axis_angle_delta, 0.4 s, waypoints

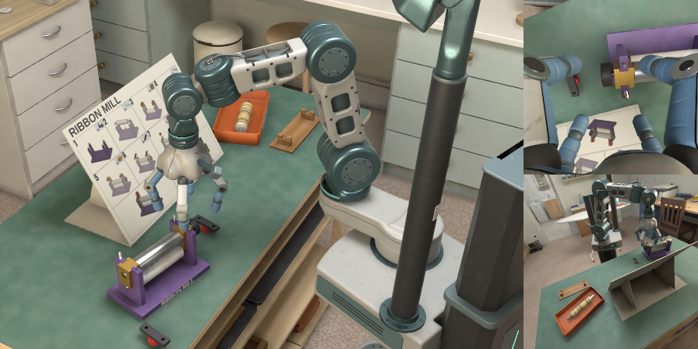R 389 342 150, 0 0 -100, 67 74 0, 97, tips 0 -58 158, 58 0 158, 0 58 158, -57 0 158. Base. Camera -579 1028 1090, 59 -55 -59, -67 -74 2

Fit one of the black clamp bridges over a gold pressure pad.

position: 3.7 -6.8 -1.8; rotation: 0.00 0.01 -1.00 35.7; gripper: 10.3; thumb: 0.0 -0.3 0.0; index: 0.3 0.0 0.0; middle: 0.0 0.3 0.0; ring: -0.5 0.0 0.0
base: 0.0 0.0 0.0
